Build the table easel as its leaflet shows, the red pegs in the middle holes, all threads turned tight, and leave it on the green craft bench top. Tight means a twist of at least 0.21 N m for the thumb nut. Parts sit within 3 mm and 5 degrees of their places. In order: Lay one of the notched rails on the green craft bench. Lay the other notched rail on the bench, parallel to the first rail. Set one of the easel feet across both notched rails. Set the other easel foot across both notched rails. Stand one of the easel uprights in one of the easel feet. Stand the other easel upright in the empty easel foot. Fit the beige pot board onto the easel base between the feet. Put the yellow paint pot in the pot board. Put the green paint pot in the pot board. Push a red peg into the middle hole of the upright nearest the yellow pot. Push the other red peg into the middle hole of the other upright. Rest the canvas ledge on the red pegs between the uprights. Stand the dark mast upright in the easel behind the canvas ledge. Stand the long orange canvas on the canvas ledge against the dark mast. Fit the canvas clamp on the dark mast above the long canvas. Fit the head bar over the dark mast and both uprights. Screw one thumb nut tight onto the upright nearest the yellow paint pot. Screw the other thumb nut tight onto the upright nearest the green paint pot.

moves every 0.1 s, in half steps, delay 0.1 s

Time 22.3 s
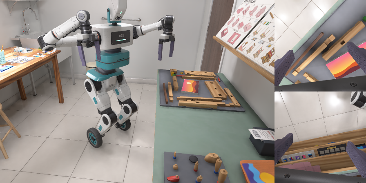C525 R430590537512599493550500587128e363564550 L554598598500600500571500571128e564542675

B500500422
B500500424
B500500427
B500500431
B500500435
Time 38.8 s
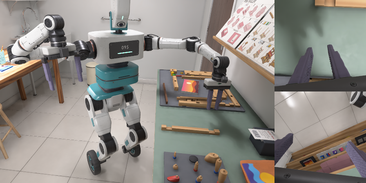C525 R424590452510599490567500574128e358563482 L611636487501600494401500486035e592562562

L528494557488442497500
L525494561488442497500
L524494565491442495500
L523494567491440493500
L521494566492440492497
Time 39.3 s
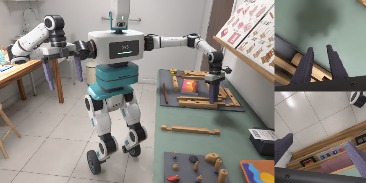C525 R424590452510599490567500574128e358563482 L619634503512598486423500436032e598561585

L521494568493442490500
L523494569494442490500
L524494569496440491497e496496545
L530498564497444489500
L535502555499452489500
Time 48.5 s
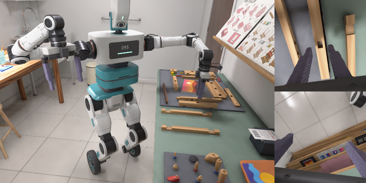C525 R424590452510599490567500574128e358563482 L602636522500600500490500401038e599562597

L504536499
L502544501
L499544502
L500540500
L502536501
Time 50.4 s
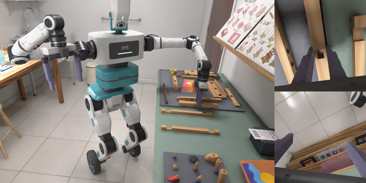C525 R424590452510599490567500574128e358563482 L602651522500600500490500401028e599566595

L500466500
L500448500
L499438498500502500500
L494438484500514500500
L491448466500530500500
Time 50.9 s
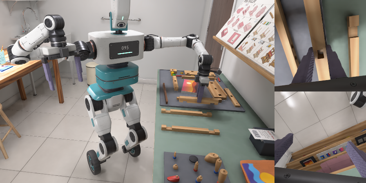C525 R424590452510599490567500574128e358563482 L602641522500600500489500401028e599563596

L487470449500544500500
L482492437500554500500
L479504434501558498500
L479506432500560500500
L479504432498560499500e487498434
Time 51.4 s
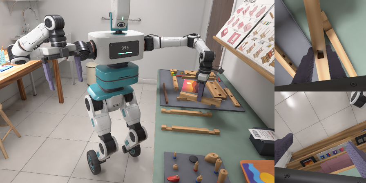C525 R424590452510599490567500574128e358563482 L598634508500600501449500414028e598561582

L479502432498558499500e483496433
L481504434498558499500
L481504433498560499500
L479502432500560500500
L479502434500560500500
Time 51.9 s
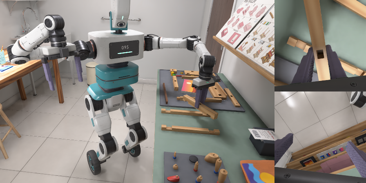C525 R424590452510599490567500574128e358563482 L593636489500600500410500456028e593561564

L482504437498556499500
L484508444498550499500
L486518455498540499500
L491528466498528499500
L496532484498516499500
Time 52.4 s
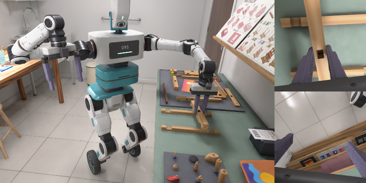C525 R424590452510599490567500574128e358563482 L588638473500600501400500504028e584564547

L499528496
L500516500
hold
hold
hold
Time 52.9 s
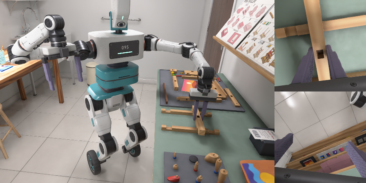C525 R424590452510599490567500574128e358563482 L587644470500600500401500511028e582568545

L522496510496500499500
L543496518492500500500
L552494523491500502500
L550496522491500502500
L548494522492500500500
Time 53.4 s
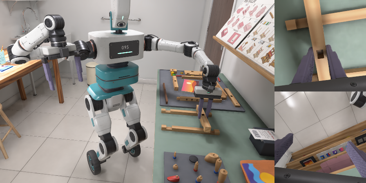C525 R424590452510599490567500574128e358563482 L596643474500600494401500511028e587568551

L546496521492500500500
L528498512
L509504505498500501500
L500504500494500500500
L500502500489500501500
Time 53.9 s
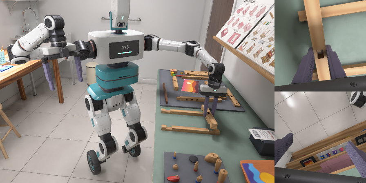C525 R424590452510599490567500574128e358563482 L604644478499599487401501511028e592568560

hold
hold
L497500497
L497500495
L499502496
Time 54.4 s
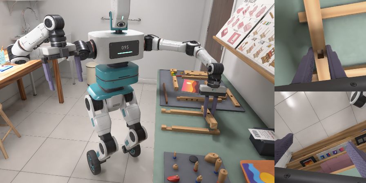C525 R424590452510599490567500574128e358563482 L603644477499599484401500511028e593569562

L501504496502500499500
L501508498507500498500
L500512500511500499500
L499514502511500499500
L499514502509500498500
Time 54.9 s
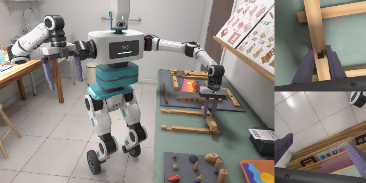C525 R424590452510599490567500574128e358563482 L604646477499600490401500511028e590569558

L499510502507500498500
L499504502504500499500
L500500500
L501500498502500501500
L501500496
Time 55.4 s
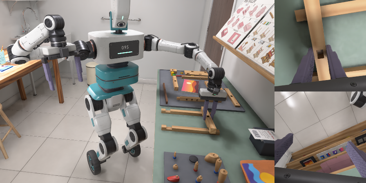C525 R424590452510599490567500574128e358563482 L604648477500600495401501511028e588570553

L499500496502500501500
L501500498503500503500
L500500500504500507500
L502502501505500512500
L500504500506500516500
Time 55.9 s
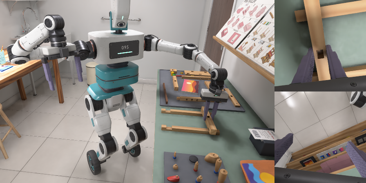C525 R424590452510599490567500574128e358563482 L604648477496600498401496511028e586571550

L500506500507500519500
L502504501505500518500
L504504501501500511500
L506500500
L510500501501500496500
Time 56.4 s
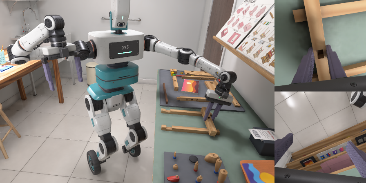C525 R424590452510599490567500574128e358563482 L604650477481598502402481511028e576575538

L510500501502500494500
L506502500499500489500
L502502499498500483500
L500502500497500481500
L498504499497500481500
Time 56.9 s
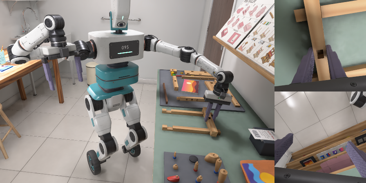C525 R424590452510599490567500574128e358563482 L605650477492600502401492511028e580574543

L498508501498500485500
L500508500
L500506500
L498504499499500502500
hold
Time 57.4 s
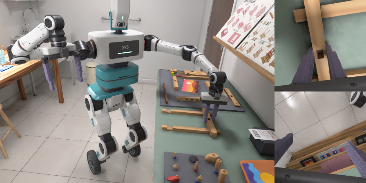C525 R424590452510599490567500574128e358563482 L605652477501600500401501511028e584573548

hold
L500502500500500500514
hold
hold
hold
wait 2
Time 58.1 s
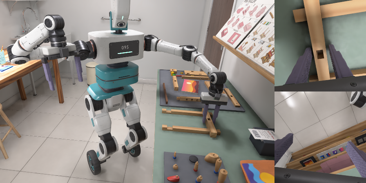C525 R424590452510599490567500574128e358563482 L605653477500600500401500511042e584573548

L500494500
L500482500
L499466502
L498452506
L497446518
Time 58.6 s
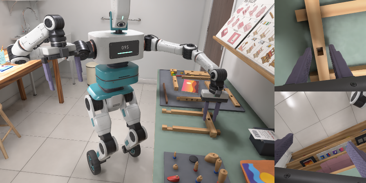C525 R424590452510599490567500574128e358563482 L605647477501600500401501511042e585571548

L493456548
L486470579
L484482603
L481488615501500502503
L477492620
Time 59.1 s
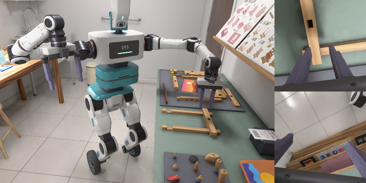C525 R424590452510599490567500574128e358563482 L602638496501600500401501511042e595564568

L477494622501500502504
L478492623
L479492621502498501506
L479492621
L478492623
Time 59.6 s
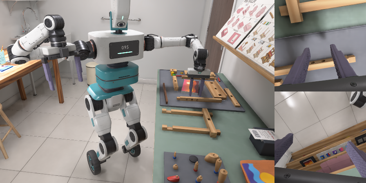C525 R424590452510599491567500574128e358563482 L596635529501600499401502511049e599564601

L478492623
L478492623501500502504
L479492621
L479492621e426528610
L480492623e412536606
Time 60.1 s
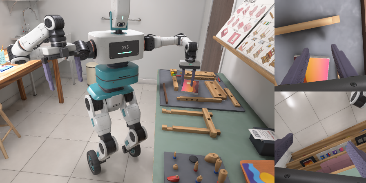C525 R424590452510599490567500574128e358563482 L590633562501600499401501511053e587569635

L478492623503500503503e402536597
L477494622e390524590
L479494621e377496584
L481492613e378484566
L483496599
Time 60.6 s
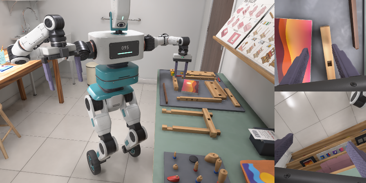C525 R424590452510599490567500574128e358563482 L584631595500600499401500510056e558576662

L489508578
L493518556
L496524528
L498524508
L499516502
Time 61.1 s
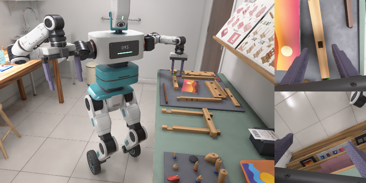C525 R424590452510599490567500574128e358563482 L582634611500600500401500511056e536575669

hold
hold
L500518500e501508498
L498536499e493510502
L498542499e493504502
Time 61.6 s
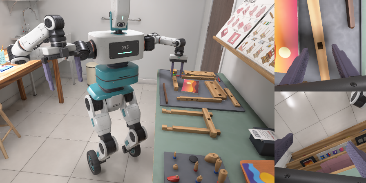C525 R424590452510599490567500574128e358563482 L582640611500600500401500510056e535576669

L500540500e498506499
L502538499
L501536498
L500528500
L500518500
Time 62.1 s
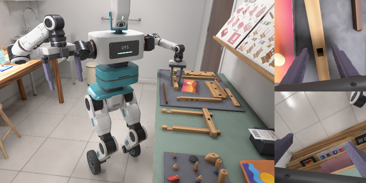C525 R424590452510599490567500574128e358563482 L582649611500600500401500511056e535577669

L500510500
hold
hold
L500498500500500500460
L500498500500500500460
L500500500500500500460
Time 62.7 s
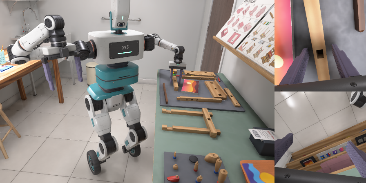C525 R424590452510599490567500574128e358563482 L582651611500600500401500510056e536577669

hold
L500500500500500500463
hold
L500500500
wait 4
L500484500
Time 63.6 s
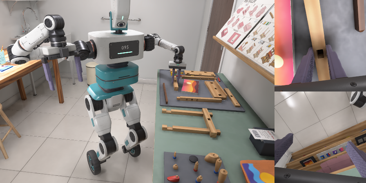C525 R424590452510599490567500574128e358563482 L582651611500600500401500510028e536577669

L500466500e498502499
L500448500e498498501
L504436495e506498502
L514440471
L531452442
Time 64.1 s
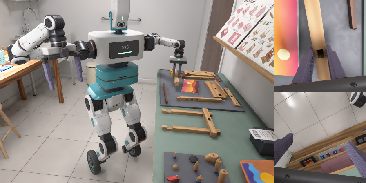C525 R424590452510599490567500574128e358563482 L582639609500600500401500510028e536576669

L546474415
L556492395e635488438
L561502386e632490422
L561502386e615486414
L555502384
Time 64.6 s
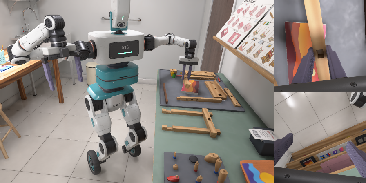C525 R424590452510599490567500574128e358563482 L598634580499600501401499510028e574572650

L550502381
L538504378
L526502375
L510502374
L494502374e538486386
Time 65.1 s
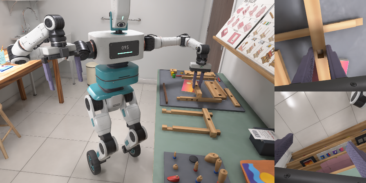C525 R424590452510599490567500574128e358563482 L606635546499600501401499510028e595568620

L476502375
L461502379
L445504385498502499500
L437502389
L430500393e491492392
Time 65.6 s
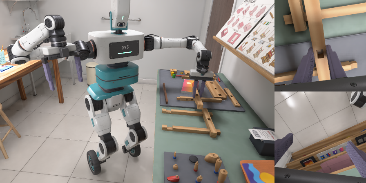C525 R424590452510599490567500574128e358563482 L596636516500600501401500511028e599566594

L427500395
L427500395
L427502397
L430504402
L436506410
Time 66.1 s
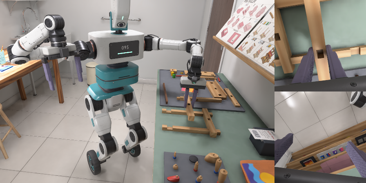C525 R424590452510599490567500574128e358563482 L576636487500600501401499511028e593565563

L451514428
L468526452
L484532475
L496530493
L500518500
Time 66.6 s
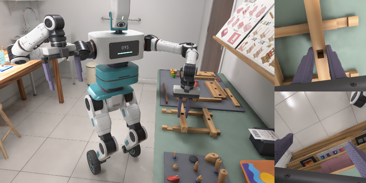C525 R424590452510599490567500574128e358563482 L566643473500600500401500511028e583569546

hold
hold
L481496516496500499500
L459494528492500500500
L451494534490500499500
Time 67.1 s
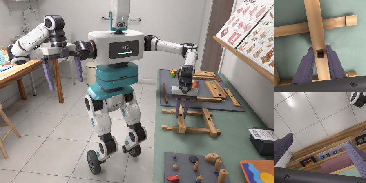C525 R424590452510599490567500574128e358563482 L562644476500600497401501511028e585569549

L451494534491500502500
L454494533491500502500e516492525
L457494529493500502500e511490520
L474500520496502501500
L490504507
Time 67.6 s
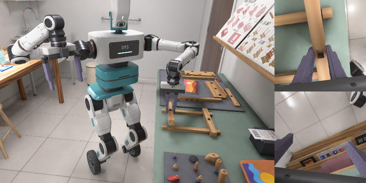C525 R424590452510599490567500574128e358563482 L550643484500599489401501511028e589568555

L500502500496500501500
L500502500491500502500
L500500500491500502500
hold
L501500496
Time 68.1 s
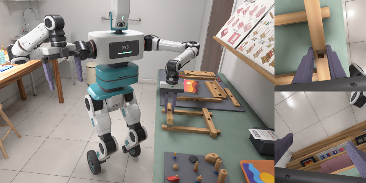C525 R424590452510599490567500574128e358563482 L550643484499599484401501512028e591569558

L499502496502500501500
L499502496
L499502496502500499500
L501508498507500498500
L500514500511500499500
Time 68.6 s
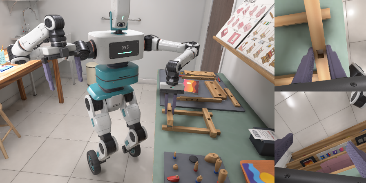C525 R424590452510599490567500574128e358563482 L550644483499599486401501512028e590569557

L499514502511500499500
L499512502509500498500
L501510502507500498500
L501506502504500499500
L500502500
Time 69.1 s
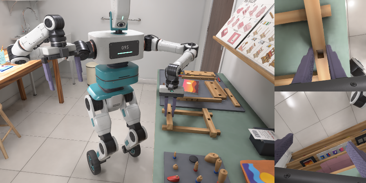C525 R424590452510599490567500574128e358563482 L550648483501600495401501512028e587570552

L499500498502500501500
L499500496
hold
L501500498501500502500
L501500498504500507500
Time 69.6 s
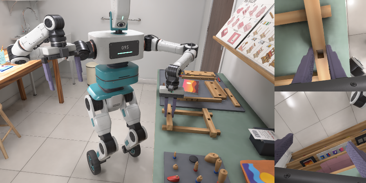C525 R424590452510599490567500574128e358563482 L550648483500600496401500512028e586571550

L500502500506500514500
L499504502507500519500
L502504501505500518500
L502504501503500518500
L504504501503500511500
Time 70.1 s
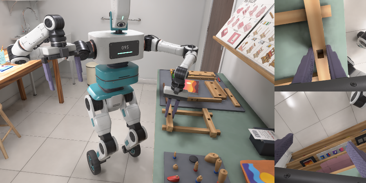C525 R424590452510599490567500574128e358563482 L550649483485599502402485512028e587573551

L506502500
L507500498499500498500
L506500500499500496500
L506500500499500487500
L504502499497500481500
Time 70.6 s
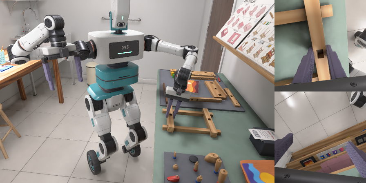C525 R424590452510599490567500574128e358563482 L552650483485599502402484511028e587574552

L500504500496500478500
L498508501498500479500
L498508499499500487500
L498508499
hold
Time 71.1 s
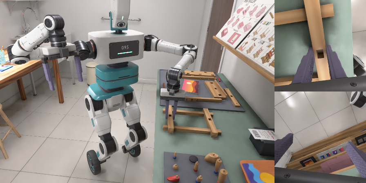C525 R424590452510599490567500574128e358563482 L552651483501600500401501511028e585572549

L500502500
hold
hold
L500502500500500500514
hold
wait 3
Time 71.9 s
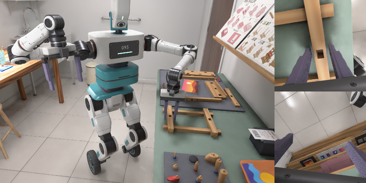C525 R424590452510599490567500574128e358563482 L552652483501600500401501511042e585572549

hold
L500490500
L500476500
L501458502500498500500
L505444505502494501500
L520448518508484500500
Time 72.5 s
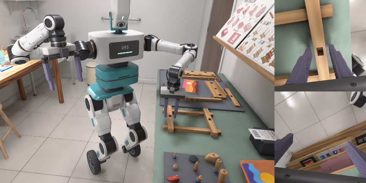C525 R424590452510599490567500574128e358563482 L552645483501600500401501510042e586568549

L536464535515468500500
L549480549518454501500
L557490557522448504500
L555494563523444506500
L550494566523444506500
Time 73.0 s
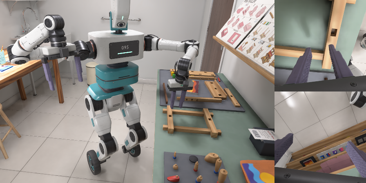C525 R424590452510599490567500574128e358563482 L562638493497599513402500478042e589566555

L543492570522444510503e522494548
L534492574522444512500e525500561
L524492577519444514500e525504573
L514494585516444517500e526510586
L505492588516444519500e522512601
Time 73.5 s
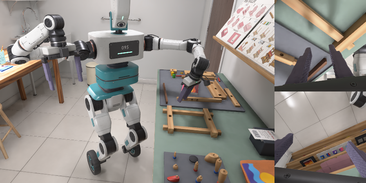C525 R424590452510599490567500574128e358563482 L573636513475594525429500430045e596566571

L497490593513444520500e515508612
L493490593511444522503
L495490594508444523500
L522494577507452521500
L570500548504464516500
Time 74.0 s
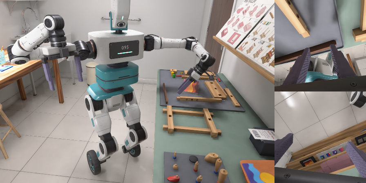C525 R424590452510599490567500574128e358563482 L573633541444582511481500402048e598570609

L602506520502480509500
L612508502
L602508491500500500500
L584508488
L565508491
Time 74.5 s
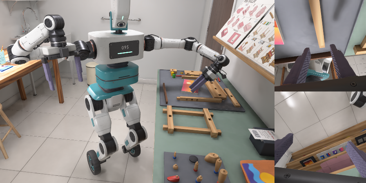C525 R424590452510599490567500574128e358563482 L599635544438578503495499400048e599571601

L545506494
L528504495
hold
L502500499
hold
